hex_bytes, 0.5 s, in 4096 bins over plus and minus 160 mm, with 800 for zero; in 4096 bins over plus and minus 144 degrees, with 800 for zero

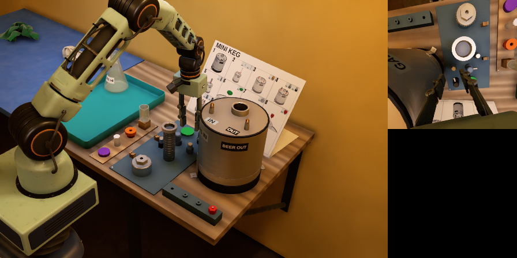R 29 891 1235, 5 100 -3, -87 5 49, 44. Base. Camera 1813, 3 60 80, 100 -5 0

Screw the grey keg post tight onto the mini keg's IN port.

802828A93800800800AE3800800800
